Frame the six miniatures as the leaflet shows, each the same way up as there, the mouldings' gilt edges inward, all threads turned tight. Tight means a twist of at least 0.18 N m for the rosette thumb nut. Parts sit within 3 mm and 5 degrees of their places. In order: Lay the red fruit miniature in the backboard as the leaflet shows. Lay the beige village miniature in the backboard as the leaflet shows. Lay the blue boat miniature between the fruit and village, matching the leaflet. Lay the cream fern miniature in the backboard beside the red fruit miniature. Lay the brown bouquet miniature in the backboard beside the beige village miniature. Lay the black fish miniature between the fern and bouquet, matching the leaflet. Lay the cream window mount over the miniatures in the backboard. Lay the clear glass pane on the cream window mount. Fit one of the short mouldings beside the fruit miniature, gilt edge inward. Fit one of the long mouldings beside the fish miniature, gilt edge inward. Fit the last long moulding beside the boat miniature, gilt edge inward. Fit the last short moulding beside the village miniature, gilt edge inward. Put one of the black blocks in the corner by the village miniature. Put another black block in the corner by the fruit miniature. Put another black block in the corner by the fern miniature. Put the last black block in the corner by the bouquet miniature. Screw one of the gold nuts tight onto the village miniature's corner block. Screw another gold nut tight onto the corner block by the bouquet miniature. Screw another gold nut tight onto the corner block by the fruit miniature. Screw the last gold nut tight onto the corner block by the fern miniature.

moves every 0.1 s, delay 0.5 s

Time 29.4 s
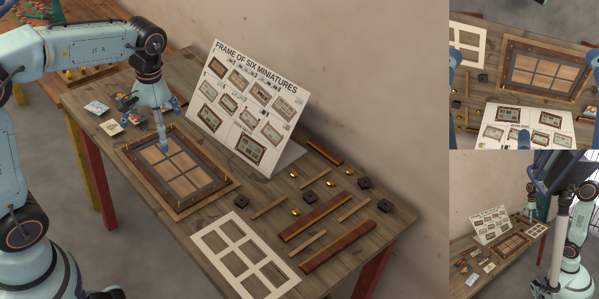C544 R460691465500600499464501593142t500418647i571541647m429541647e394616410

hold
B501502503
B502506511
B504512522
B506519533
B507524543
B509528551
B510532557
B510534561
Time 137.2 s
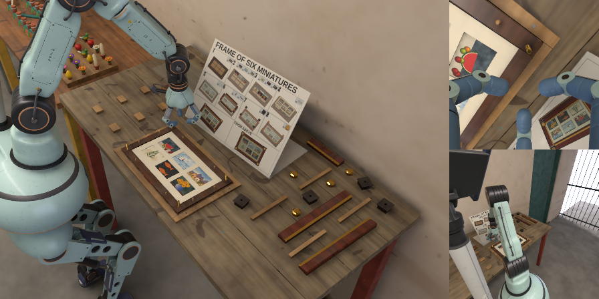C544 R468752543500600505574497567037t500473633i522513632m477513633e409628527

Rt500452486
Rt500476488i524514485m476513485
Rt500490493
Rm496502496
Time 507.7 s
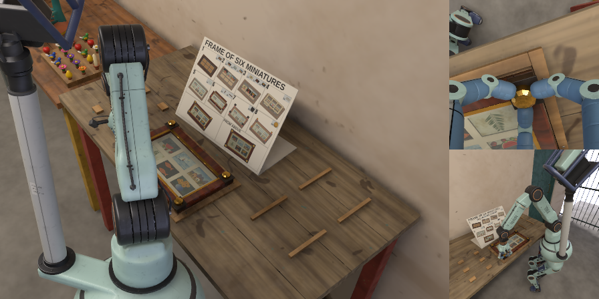C544 R426761523500600500525500597020t500481632i516507632m486510632e447635467

R501498499500526500500
R500499499500517500500
R500500500500498500500i480501488m507482489
hold
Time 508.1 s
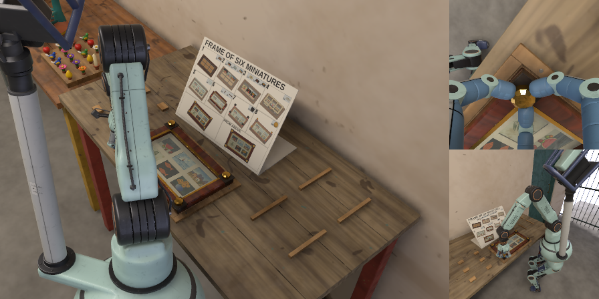C544 R426761523500600500572500570020t500481632i517504632m486511632e447635466

Rt500511493m507481490
Ri484498489m507481489
hold
Rt500509494i488496492m507485491
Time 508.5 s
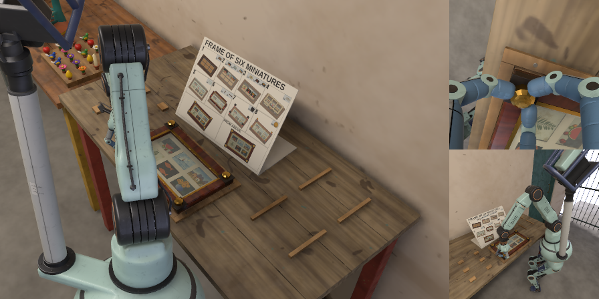C544 R426761523500600501589500545020t500481632i517503632m488513632e447635466

Rt500504498i495498497m503495497
Rt500499500i501500500m499500500
Rt500497500i502502500m497502500
Rt500495500i503503500m495502500
Rt500493500i507505500m491502500
Rt500495500i507504500m493500500
Rt500498500i505502500
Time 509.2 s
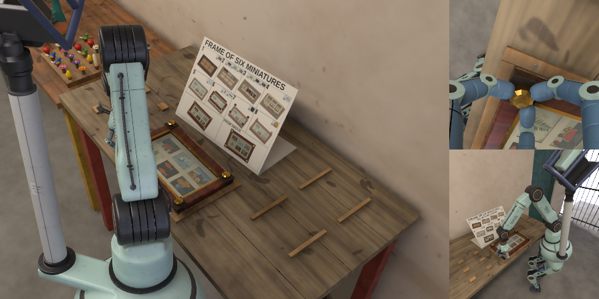C544 R426761523500600500586500551020t500480632i514508632m487512632e447635467

Rt500501500
hold
hold
Rm499499500
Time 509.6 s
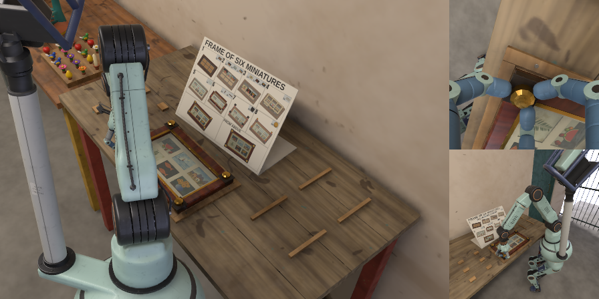C544 R426761523500600500587500550030t500475632i518511632m483514632e447635466

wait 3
R503488498t500493503i509506507m490506507
R508475496t500487510i519511514m481511514
R519467492t500471513i527516513m473516513
R529466488t500467510i532518507m468519507
R533464485t500463505i527515503m474516503
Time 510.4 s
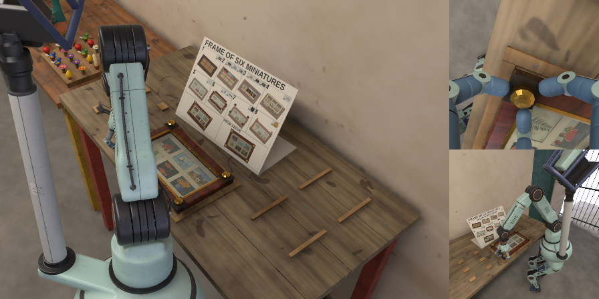C544 R426761523500600500587500550036t500474632i523513632m477513632e447635466

R535463485t500473501i521512500m479512500
R535464485t500483499m489506499
R533467486i504503499
R526474489
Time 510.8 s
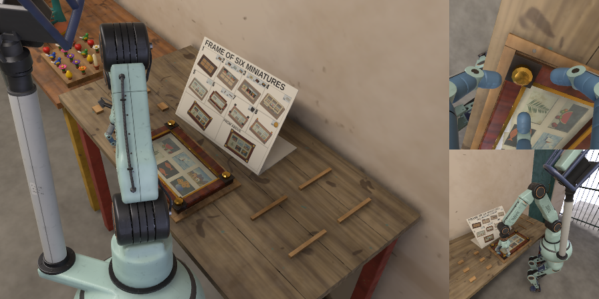C544 R430751521500600501587500550073t500459642i540523645m460523645e450630460

R518482492
R509491496
R502497499
hold
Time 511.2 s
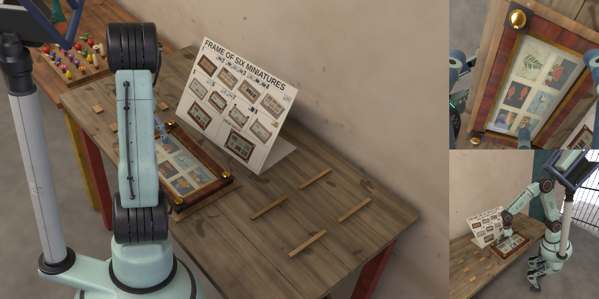C544 R445736514499600501587500550142t500420647i570540647m430540647e457622444

hold
hold
hold
hold
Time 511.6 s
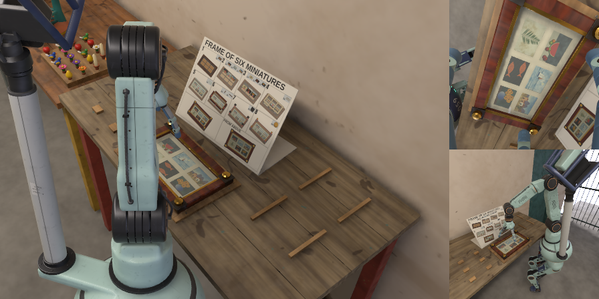C544 R453727510499600501587500550142t500418647i571541647m429541647e459619436

hold
hold
hold
hold
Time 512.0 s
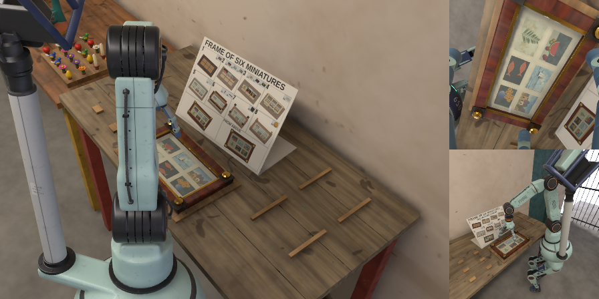C544 R453727510500600500587500550142t500418647i571541647m429541647e459619436

hold
hold
hold
hold
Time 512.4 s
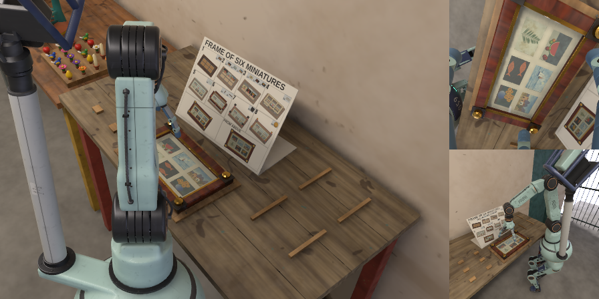C544 R453727510500600500587500550142t500418647i571541647m429541647e459619436

hold
hold
hold
hold
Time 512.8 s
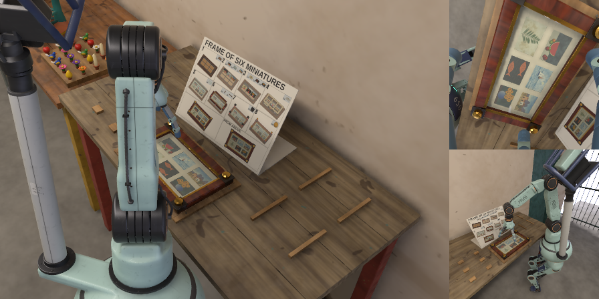C544 R453727510500600500587500550142t500418647i571541647m429541647e459619436

done
